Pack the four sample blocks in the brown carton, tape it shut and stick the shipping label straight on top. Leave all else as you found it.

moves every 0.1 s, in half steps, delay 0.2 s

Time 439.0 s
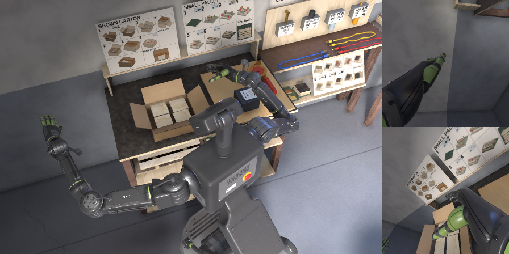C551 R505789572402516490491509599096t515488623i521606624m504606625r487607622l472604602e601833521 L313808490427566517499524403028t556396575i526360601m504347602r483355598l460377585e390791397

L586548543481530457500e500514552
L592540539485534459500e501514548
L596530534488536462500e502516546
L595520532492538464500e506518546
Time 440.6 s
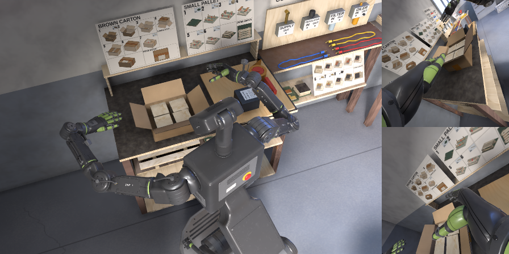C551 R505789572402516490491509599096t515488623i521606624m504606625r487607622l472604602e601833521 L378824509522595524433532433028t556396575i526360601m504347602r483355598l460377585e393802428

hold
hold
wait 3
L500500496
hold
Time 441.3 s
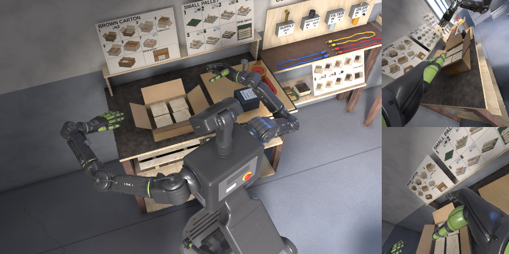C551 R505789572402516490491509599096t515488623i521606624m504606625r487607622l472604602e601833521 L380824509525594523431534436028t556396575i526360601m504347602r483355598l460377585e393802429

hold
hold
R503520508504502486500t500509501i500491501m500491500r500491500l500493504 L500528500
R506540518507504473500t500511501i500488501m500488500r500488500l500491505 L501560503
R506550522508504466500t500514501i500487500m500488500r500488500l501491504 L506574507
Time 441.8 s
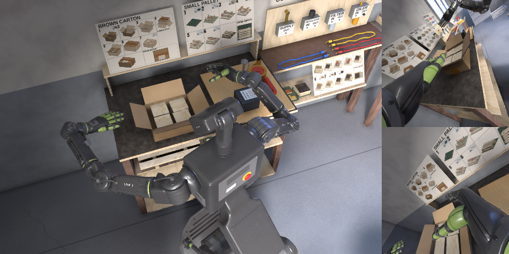C551 R505789572402516490491509599096t515488623i521606624m504606625r487607622l472604602e601833521 L380824509525594523431534436028t556396575i526360601m504347602r483355598l460377585e393802429

R504548521509504465500t500512500i500489500m500488500r500488500l501490504 L508568512
R505548519509504465500t500512500i500488500m500488500r500488500l500492502 L510566513
R505550519508504466500t500512500i500488500m500488500r500488500l500484501 L510560513
R503554519506502470500t500512500i500488500m500488500r500488500 L506538507
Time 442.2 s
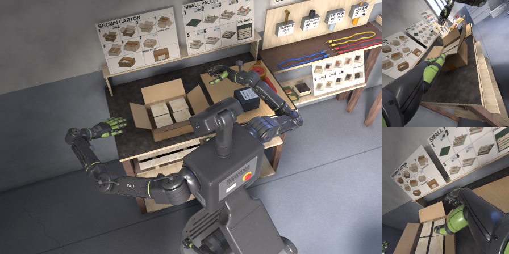C551 R506800577408539494495505600072t515503625i521590625m504591625r488591622l473593608e605827523 L381838511525594523431534436028t556396575i526360601m504347602r483355598l460377585e395808430

R499558517507502475500t500510500i500488500m500488500r500488500l500489500 L502512501
R495568513505502483500t500509500i500488500m500488500r500488500l500488500
R490578509t500509500i500488500m500488500r500488500l500488500
R487586505501502498500t500510500i500495500m500495500r500495500l500495500
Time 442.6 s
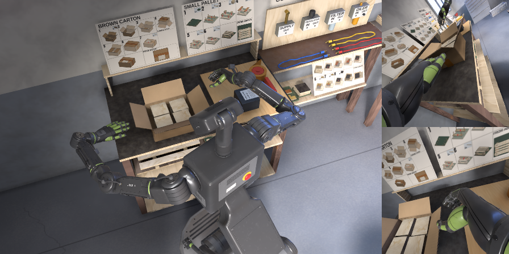C551 R507813582419558498498501600042t515518625i521574625m504575625r488575622l472576609e607821525 L382847512525594523431534436028t556396575i526360601m504347602r483355598l460377585e397812432

R486582503t500504500i500496500m500495500r500495500l500497500
R491550501t500505500m500497500
Rt500503499i500497499m500498499
Rt501512497i500493498m500497499
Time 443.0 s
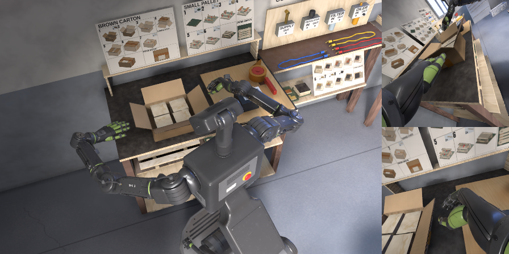C551 R505832583421561499499500600021t515528625i521564626m504565626r488565622l472566609e605829521 L382847512525594523431534436028t556396575i526360601m504347602r483355598l460377585e397812432

Rt500501500i500501500m500499500
Ri500502501
hold
R501496498e496504500
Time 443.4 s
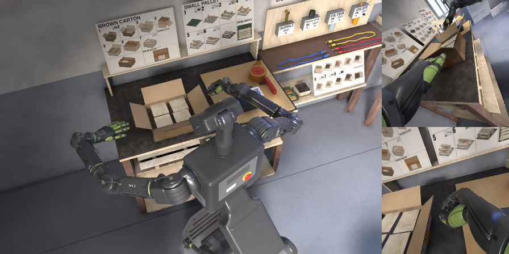C551 R505834583421561499499500600010t516535623i521559624m504562625r488563622l472565609e604830520 L382847512525594523431534436028t556396575i526360601m504347602r483355598l460377585e397812432

R501494498e497504501
Re497502501
hold
hold
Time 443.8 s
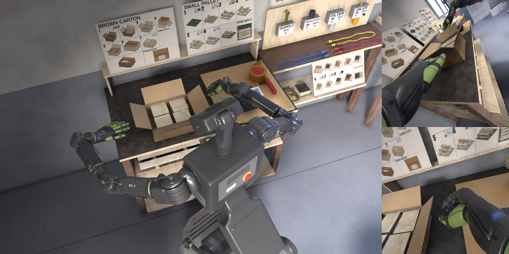C551 R505833584421561499499500600016t515531624i521562626m504562625r488563622l472565609e604830520 L382847512525594523431534436028t556396575i526360601m504347602r483355598l460377585e397812432

hold
R465512491 L522504529501502498500
R430518485501502498500 L545508558501504498500
R421490486501500492500 L553496560500506500500
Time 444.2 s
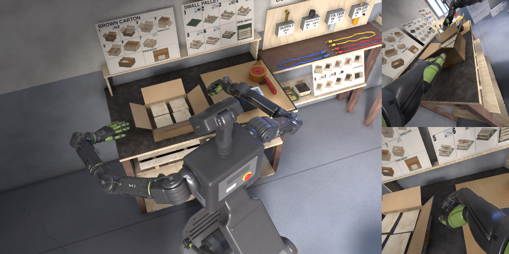C551 R504834583421561499499500600016t515531624i521562626m504562625r488563622l472565609e604831520 L382847513525594523431534436028t556396575i526360601m504347602r483355598l460377585e397812432

R429456487501498483500e420500560 L549476543
R431442484503494477500e408486567 L549458527502506501500
R424450480502492475500e396480566 L550454519503508499500
R416470482503492473500t502500500e389480557 L556464522503510497500
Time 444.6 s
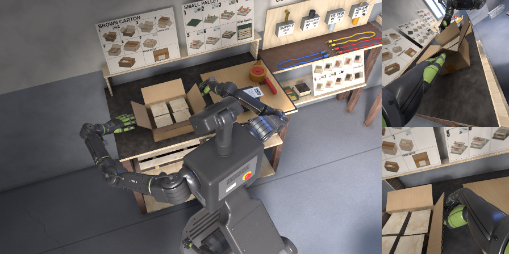C551 R488831581427568499498500600016t514531624i521562626m504562625r488563622l472565609e589835529 L393845525526594522429534438028t556396575i526360601m504348603r483355598l460377585e400812439

R412488482503492473500t504500500e389482542 L561476524502510496500m502497497
R415512481502492475500e398488526 L565492526501508498500m503496496
R420532483502492475500t505500500e408492513 L565508526503508499500m503496496
R429554487503492473500 L561524524503510499500m502496496
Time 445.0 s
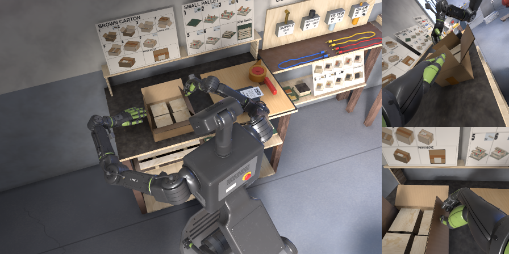C551 R471826578442581496492499600015t513532624i521562626m504562625r488563622l472565609e567830541 L405839530529593521426536444027t556396575i526360601m503349605r483355598l460377585e401812442

R443560491503494473500t504499501 L555534524501510498500m502497497
R467544495501496483500 L550546521501508498500m502498497
Rt499500500 L546550520503508499500i501497496m502498498
R501504498500500500500t498500500 L552542522503508497500i501497495m500499498
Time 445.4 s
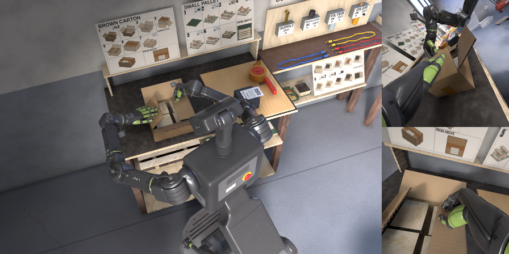C551 R457837576459591495487500599015t517532624i521562626m504562625r488562621l472565609e550829543 L418845535532593520423538449030t556396575i526360601m505344599r483355598l460377585e405816446

Rt498500500r500502501 L560532523502508494500i501497495m499499499
R503502499 L563524525502508494500m498503503
Rt499500500r500502501 L561522526505506493500i501498496e527512524
L555520524505504493500i501498496
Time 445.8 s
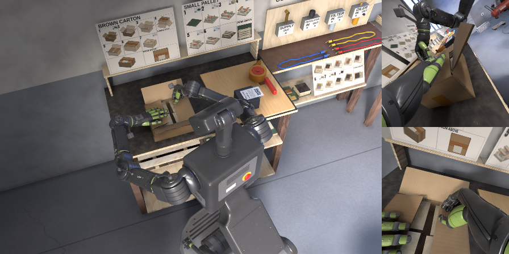C551 R457838576460592495486500599016t516531625i521562626m504562625r488561621l472565609e548828543 L429853540537591520422542455031t556396575i526357598m505344599r483355597l460377585e411821451

Rr499503501 L550520519504504495500i501498496
L541520515t499500500i500500499
L529520508
Rr499504501 L516512503i500500499
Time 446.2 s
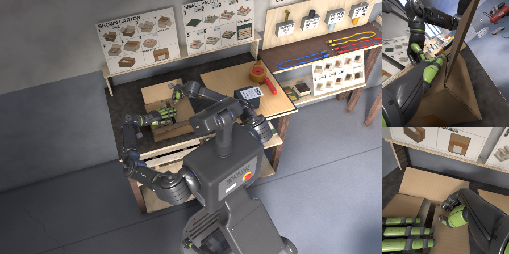C551 R457838576460592495486499599015t515531625i521562626m504562625r488561621l472565609e548828543 L441857545542588522422547459029t556396574i527358598m504347602r483355597l460377585e417824456

Lt499500501i500498497
Rr500503501 Lt500500501
hold
R501492503t500495500i500506500m500506500r500508501l500505500 Li501497496
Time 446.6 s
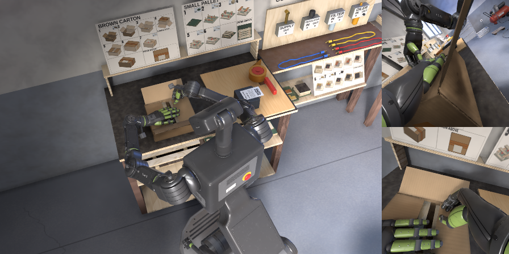C551 R457838575460591495486500599015t515531625i521562626m504562625r487563621l472565609e548829543 L444859546542588522422547459028t554396574i526359600m504347602r483355597l460377585e419825457

R495458517t500483500i500518500m500516500r500521500l499517500e490468518 L501504498t501500500i501497495
R490422535t500474500i500526500m500521501r500527499l499523500e478438532 Li501497495
R483416551501502498500m500519500r500518499l500517500 Li501497495
R476436561501504494500m500513500r500507499l502507499 Lt501500499i501498495
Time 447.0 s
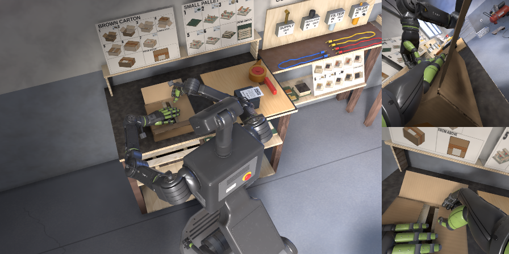C551 R456833578460591495487500599038t515521625i521574626m504573625r487578622l471576610e547826544 L444859546542588522422547459029t556396575i526357598m504347602r483355597l460377585e419825457

R466464575500508489500l502503499e445436511 Li501498495
R464490585501510487500l500503499e440434507 Lt500500499i501498495
R469520572502510490500e454456500 Lt499500500i500501501
R480544546503508493500l500501500e475478498 Li500500502
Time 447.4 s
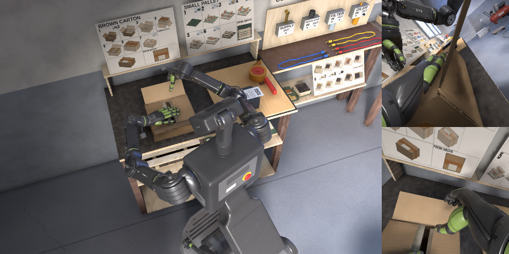C551 R450822593465594496491501600070t515505625i521589626m504589626r487590621l473590609e538812549 L444859546542588522422547459031t556396574i527355594m504346601r483355597l460377585e419825457

R493558517e497506497 Lt499500501
R503556493 Lt501500501i499502503m500501502
R511520468 Lr499501501
R517478451
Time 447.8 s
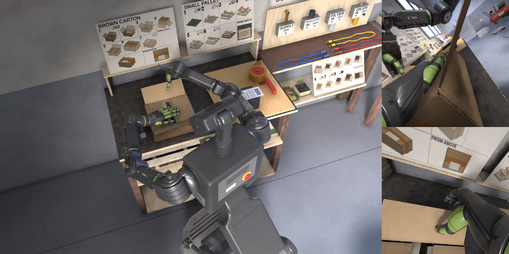C551 R447832602470595498495501600070t515504625i521589626m504589626r487590621l472592608e532806549 L444859546542588522422547459031t555396574i527355595m504346601r483355597l460377585e419825457

R519458441 Lt501500500m500500501
R521462435 Lt499500500m500500499r500501501
R523470430l498497501 Lt499500500m500501501
R522480427l498496502 Lt499500500i500501502
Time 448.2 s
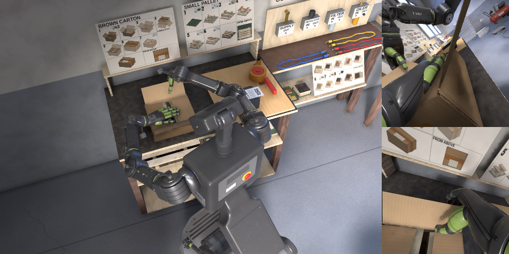C551 R450827592469595499495499600070t515504625i521589626m504589626r487590621l474594607e537808550 L444859546542588522422547459031t557397574i527356596m504346601r482355597l460377585e419825457

R523490425e524496506 Li500501501m500501501
R525498426l498497501e527486509 Lt498499500m500500499
R525512430e527490507 Lt500499500r500499499
R521524435l499498501e520494504 L492504494i500499499m500499498
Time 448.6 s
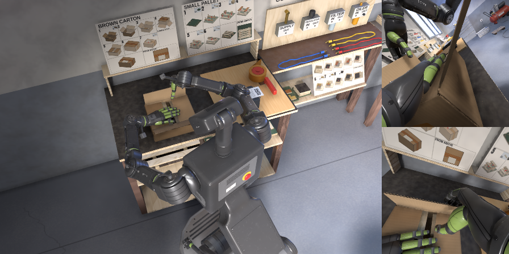C551 R455824577469595499495499600070t515504625i521589626m504589626r487590621l472591609e542808551 L444859546542588522422547459029t556396574i527357597m504348604r482356598l460377585e419825457

R514522458r500499501e514492504 L457502479t502500500m500499498
R506514481e506492502 L416500462500500500500m500499497
R499510491r500496501 L395498451t501501500m500499497
R499510493r499495500l499499500 L394496448t499500500m500497495
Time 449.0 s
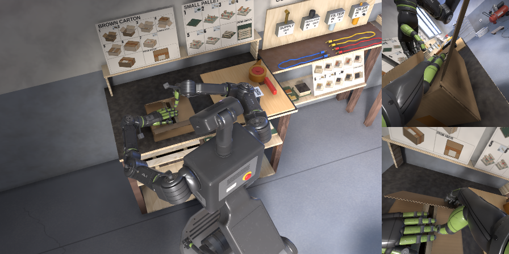C551 R459828566469595499495499600070t515504625i521589626m504590626r488593621l472590609e547806553 L439859544541588522422547459030t557396574i527356596m504348604r482355597l460377585e418825456

R501512494m500499500r499494500 L401490442499496502500m500498497
R501514492l500501500 L406482436498490504500t501500500m500499497
R502516490r499494501l500502499 L413478428498486504500t500500501m500499497e452494434
R502518490l500504499 L422476428498484504500m500500499
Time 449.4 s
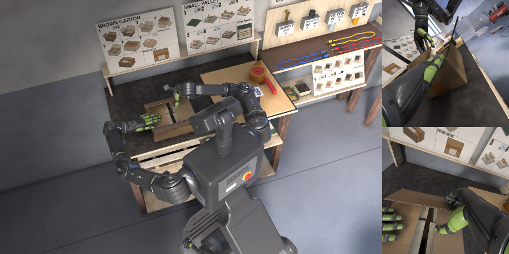C551 R459830565469595499495499600070t515504625i521589626m504590626r488592621l472587610e548806553 L417857534540589522422546457029t555396574i527356596m504348604r482355597l460377585e411821451

R502524490l500504499 L442476423496482505500t501500500
R503528488r500493501 L465478418494478504500t499500500m500500499
R503528488 L493482414496472505500m500496495
R503526488r500493500 L517486414496470505500t497499500e484508358
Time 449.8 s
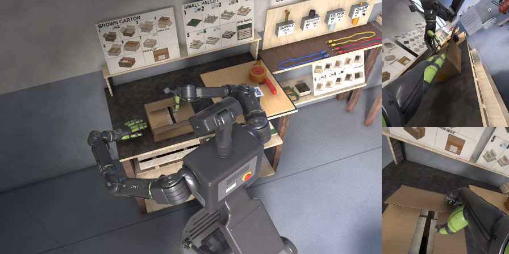C551 R460834564469595499495499600070t515504625i521589626m504589626r487591622l472590609e549808552 L402853518534590525427543446028t556396575i527356596m504351607r482355597l460377585e402821434

R502520490r500493500 L533488407494468504500t501500500e493490349
Rr500493500 L540486402495466502500t500500499
L548486407497466503500t502501500
Rr499495500 L555488421497470503500t500500499
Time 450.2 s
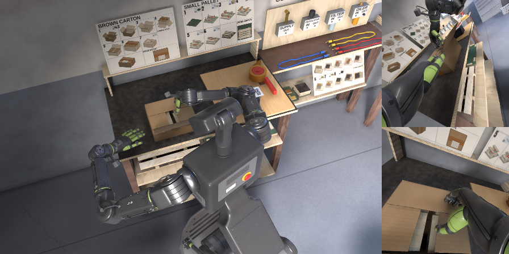C551 R460837562469595499495499600070t515504625i521589626m504589626r488589622l472591609e549810552 L405850499524593529441538428028t555396575i527356596m504350606r482355597l460377585e398822403

L571492452497480501500t501500500
L584496486497488501500
Rr499497501 L597500513
L599500529500498500500t499500500
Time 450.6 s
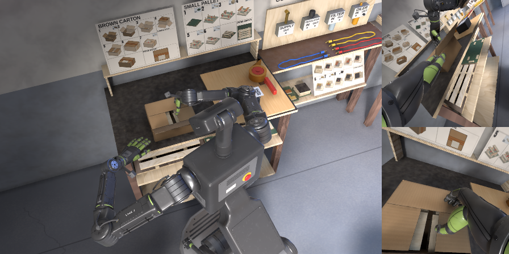C551 R460837561469595499495499600070t515504625i521589626m504589626r488588621l472591608e549810552 L417848485516594531456535417028t556396574i527356596m504350606r482355597l460377585e400812378

Rr499498501 L572500524t500500501
Rr499499500 L532498511t499500500
hold
Rr499500500 Lt500500499
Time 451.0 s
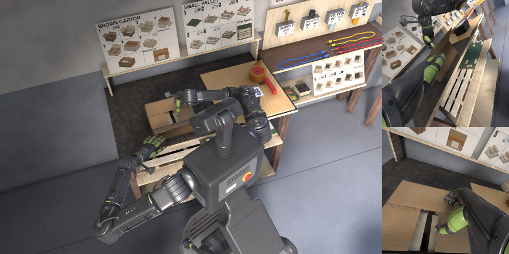C551 R460837562469595499495499600070t515504625i521589626m504589626r488587622l472591608e549810552 L434849489516594531457534417029t557396575i527356596m504350606r482355597l460377585e400816382

Rr499500501 Lt499500500
Rr499501501 L503498499t499499500
R501504503t500508500i500492500m500492500r500491500l500491501 L508496506t497499500
R500504511t500511500i500489500m500488500r500488500l500487501 L524492525t498499500
R499504517t500511500i500489500m500488500r500488500l500488500 L532484542t501500500
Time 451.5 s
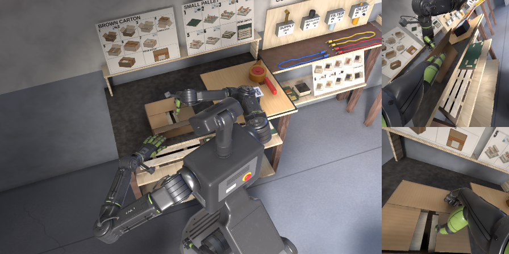C551 R460837561469595499495499600070t515504625i521589626m504589626r488588622l472591608e549810552 L434849489516594531457534417029t556396574i527356596m504350606r482355597l460377585e400816382

R498504519t500510500i500488500m500487500r500488500l500490499 L517466546497498501500
R499504517t500510500i500488500m500487500r500488500l500489500 L496452544
R499504517t500510500i500487500m500488500r500488500l500489500 L486452548497498503500t501501500l500499499
R498504519t500510500i500494500m500494500r500489500l500495500 L480460557497498503500t500501500l500498498
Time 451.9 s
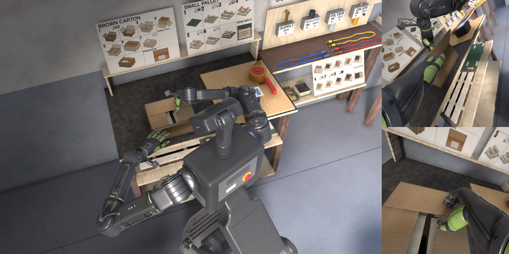C551 R460837564470595499495499600043t515517625i521575626m504575626r488577621l473576609e550810552 L438845496516594530457533416028t556396574i527356596m504350606r482355598l460378586e399821392

R498504519t500501499m500498499r500493500l500496500 L478472562497498503500t499500500
R498504514t501513496i500491497m500495498 L476488566497496503500
R499502508t502524491i499484495m500492497 L477504564r497497497
Rt504533486i499481493m500490496 L476518561497496501500r496498497
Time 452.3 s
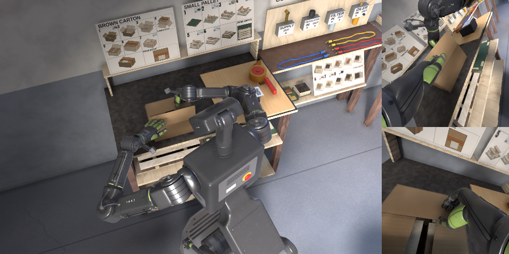C551 R460838568470595499495500600022t515527624i521565626m504563625r488563621l473566609e550809552 L434838508514595527457530415029t556396574i527356596m504350606r485357599l460377585e397821407

Rt503522490i499488495 L478532556497496503500r496498498
Rt499485506i501508503m500506503 L481542550497496503500t501500500r495498498
Rt499484507r499503502 L483550545495496502500r496500500
Rm500507503r499504502 L485550541m496497496r500501500
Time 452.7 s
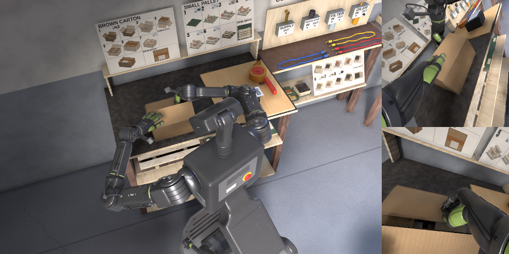C551 R460838569470595499495500600000t516547618i520554623m504554621r488560620l473564609e550809552 L429841521512596525459528413028t555396574i527356596m506350606r483354596l460376585e399823419

Rr499504503 L486536542m495498496r502500500
Rr499505503 L489522537497498501500m495498496
Rr499506503 L492514523m496498496r501499498
L499514508m499499496
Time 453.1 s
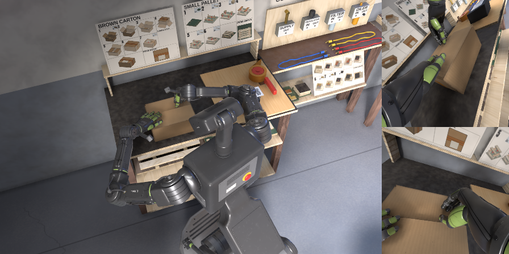C551 R459838569469595499495500600015t515532625i521561625m504561625r488560620l473564609e550809552 L426851531511597523460526412030t556396574i527356596m506347603r481355598l460376585e402826427

Rr499507503 L500512500i500501501
Rr500508503 Li499502503r500499498
Li499503504m500500498
Rr500508502 Lm501502503r500499498
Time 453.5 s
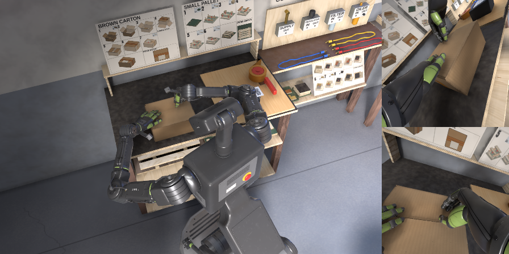C551 R459837569469595499495500600016t515531625i521561626m504562625r487560621l473564609e550809552 L425853534511597524460526412031t556396574i527355594m503346600r482356599l460376585e403827429

Li499502502m502501503
Rr499509502 Li499502502r500499498
R501490503t500493500i500508500m500508500r499516502l500508500 Li499503503m501501503r500499497
R503454503t500482500i500519500m500516500r499526501l500513500 L501506498i499504505m501501502
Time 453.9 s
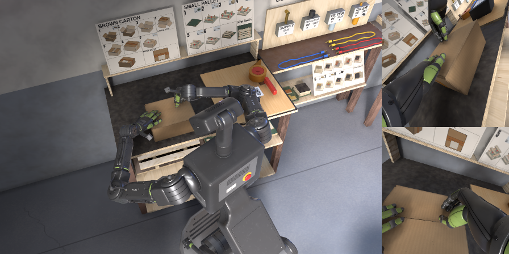C551 R459837569469595499495500600016t515531625i521561626m504562625r488561621l473564609e550809552 L425853534511596524460527412031t556396574i527355595m503346600r483356598l460376585e403827429

R509420504m500516500r500520499l500513500 L501508498i499504505r499499497
R525410502500498500500r500506498l500511500 L502508496i498504505m501502502r499499496
R546424504501498498500m500504500r500497499 Li498504504m500502503r499498495
R570442510502496496500r500495500 Lr499497494
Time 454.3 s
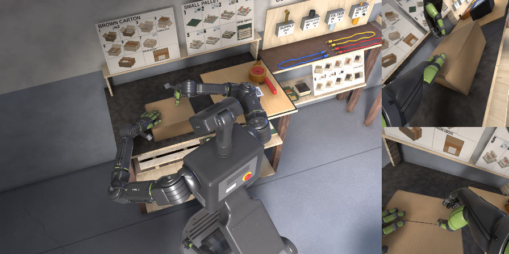C551 R460829570469595498495500600045t515517625i521577626m504576625r487585623l473576610e550805553 L424853534511596525460527412031t556396574i528356596m504345600r483355598l460376585e403827429

R584456512502494496500 Li498504504m500503504r500500499
R592462513500494496500 Lm500502503r500502503
R592464513500496496500 Li498504505r500502504
R592464513502496494500 Lm501503503r500502504
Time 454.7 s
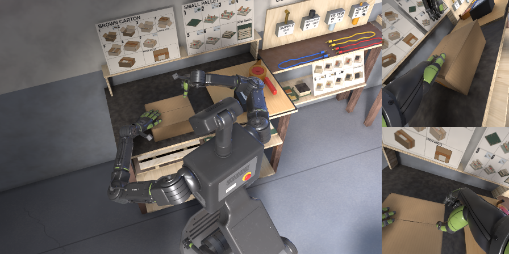C551 R471817571471596499493499600052t515513625i521580626m504580625r487582622l473582610e561798554 L425854534511596525460527412031t556396574i527356596m504344599r482353593l460376585e403827429

R590464512502494494500 Lm501504505r500501502
R590464512500494496500 Lm501503504
R580468510500496496500 Li498504504m501503503
R546482504 Lm501504504
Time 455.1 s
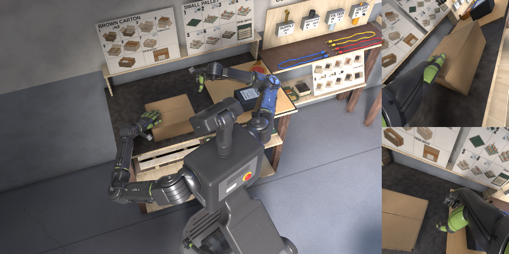C551 R494809574475597498489499599052t515513625i521580626m504580625r487581622l473583610e579794551 L425853534511596525460527412030t556396574i527357597m504345601r482355597l460376585e403827429

R513494499 Lm501504503
Lm501504504
Lm501505504
hold
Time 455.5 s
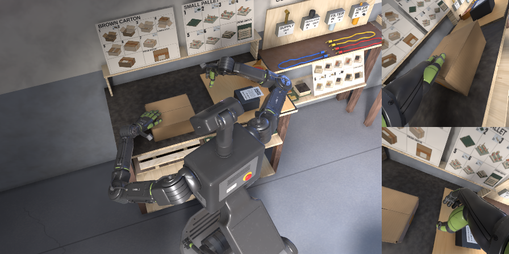C551 R505805575476597498487499599052t515513625i521580626m504580625r487581622l473583610e589791548 L425853534511596525460527412030t556396574i526357597m504345600r482355597l460376585e403827429

Lm501505505
Lm501505505
Lm501506506
Lm501506507r501501501
R499498497 Li499503503
Lm501506507
hold
R499496497 Li498503504r500501501e497490503
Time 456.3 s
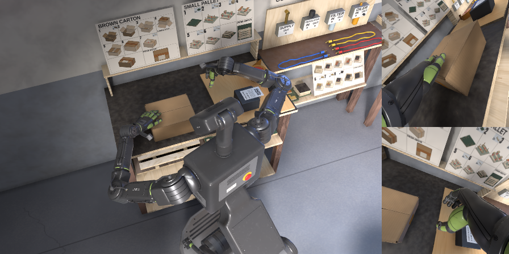C551 R505805576477597498487499599052t515513625i521580626m504580625r487581622l473583610e589791548 L425853535511596525460527412029t556396574i527357597m504346601r483355597l460376585e403827429

R499488497e497496501 Le497486501
R499480497e497488501 Li498503503m501506507r500501502e502484501
R499474497e500478500 L500510496e506484501
R499466497e500468500 Li499502502m500506507r500500501e508480501
R499462497e500464500 Le509476499
